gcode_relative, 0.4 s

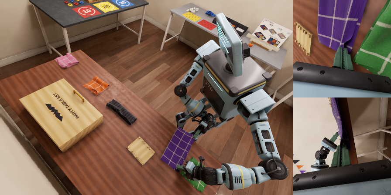R 293 220 13, 85 51 -11, -11 -3 -99, 2. L 512 378 25, 31 -51 -80, -47 65 -59, 2. Base. Camera 974 504 1005, -35 -54 -76, -92 33 19

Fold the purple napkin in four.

T1 G91 G1 X0.0 Y0.0 Z0.0 A-0.2 B-0.1 C0.0 S24.4
T2 G91 G1 X0.0 Y0.1 Z0.5 A0.0 B0.0 C0.0 S21.7
